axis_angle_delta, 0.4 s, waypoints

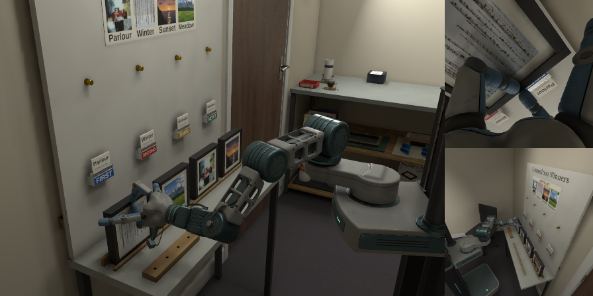R 809 77 173, 91 -40 -3, 3 -1 100, 6, tips 0 -12 128, 124 0 138, 0 13 128, -124 0 138. Camera 447 1151 809, 6 -92 -38, -100 -7 1

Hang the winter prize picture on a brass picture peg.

position: 0.0 0.0 0.0; gripper: 0.0; thumb: 0.0 0.7 -0.7; index: -0.6 0.0 0.6; middle: 0.0 -1.1 -1.1; ring: 0.5 0.0 0.4
